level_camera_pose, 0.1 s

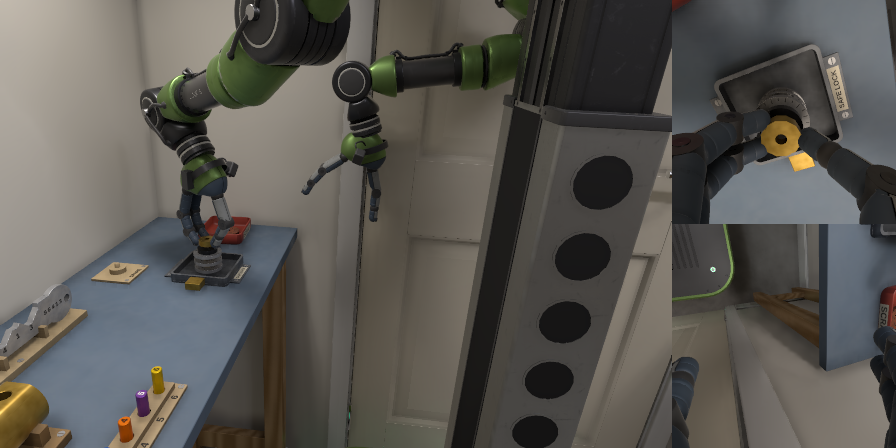R 23 273 850, -34 94 3, -93 -34 9, 126, tips 0 -75 146, 12 74 147, -12 74 147. L -220 316 728, 0 100 1, 85 1 -52, 20, tips 0 19 144, 12 -19 146, -12 -18 146. Base. Camera 385, 2 36 93, 100 -4 0
R506568463466594503407466509126t500500500i500500500m500500500 L445579432500600501585501448020t500500500i500500500m500500500 B500500500

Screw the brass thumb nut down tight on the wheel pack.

R506568463466594503407465509126 L445579432500600500537500407005t500485494i500512495m500511496
